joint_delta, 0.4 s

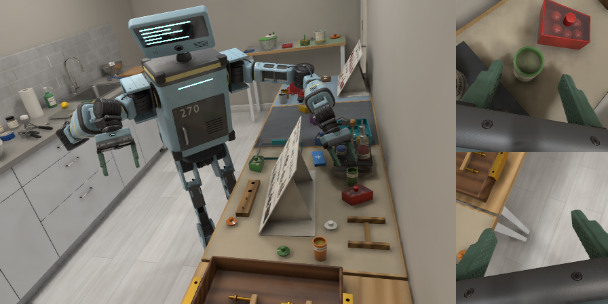R joints 83 70 -50 109 -117 86 43, 518 -437 1198, 63 -13 -77, -19 -98 1, 90. L joints 88 50 -94 77 -117 41 35, 650 364 957, 63 -5 -78, -9 -100 0, 67. Torso joints 508. Base. Camera 1569 -469 1682, -83 32 -45, 43 88 -17

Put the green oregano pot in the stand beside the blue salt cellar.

R500499500499500500500500 L487476501450517480472500 B500500500
